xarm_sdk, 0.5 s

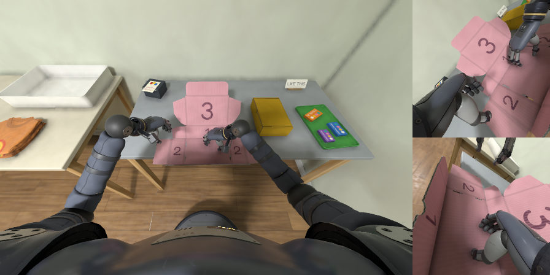R 497 -36 777, 1 0 -100, 49 87 1, 52, tips 14 14 124, 21 82 125, 4 80 125, -13 81 122, -28 83 109. L 486 192 887, 7 -4 -100, -89 45 -9, 52, tips 15 -14 125, 21 -80 125, 4 -80 125, -12 -81 121, -27 -83 109. Base. Head 0 55. Camera 119 0 1392, 58 0 -82, 0 -100 0
right.set_servo_cartesian([496.5, -36.4, 777.1, 179.6, 0.2, 151.0])
right.set_gripper_position(463)
right.move_thumb(14.5, 13.6, 123.8)
right.move_index(21.2, 81.7, 125.3)
right.move_middle(3.9, 79.9, 125.0)
right.move_ring(-12.8, 81.1, 121.6)
right.move_little(-27.5, 82.8, 109.2)
left.set_servo_cartesian([485.8, 192.4, 886.6, -175.1, -0.3, -117.0])
left.set_gripper_position(457)
left.move_thumb(14.6, -13.7, 124.6)
left.move_index(20.7, -80.2, 125.4)
left.move_middle(4.0, -80.4, 125.3)
left.move_ring(-12.5, -81.1, 121.4)
left.move_little(-27.5, -82.7, 109.5)
base.move(0.0, 0.0, 0.0)
head.move(0.0, 55.0)

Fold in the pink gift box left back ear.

right.set_servo_cartesian([495.7, -38.4, 766.1, 179.9, 0.0, 151.0])
right.set_gripper_position(331)
right.move_thumb(15.5, 16.6, 123.8)
right.move_index(21.2, 79.8, 125.3)
right.move_middle(4.3, 79.6, 125.2)
right.move_ring(-12.8, 80.9, 121.6)
right.move_little(-27.2, 83.4, 109.1)
left.set_servo_cartesian([577.6, 202.3, 846.2, -179.5, -13.2, -123.5])
left.set_gripper_position(460)
left.move_thumb(14.8, -13.9, 124.7)
left.move_index(20.7, -80.4, 125.5)
left.move_middle(4.0, -79.7, 125.0)
left.move_ring(-12.5, -80.9, 121.4)
left.move_little(-27.4, -83.5, 109.4)
base.move(0.1, 0.0, 0.0)
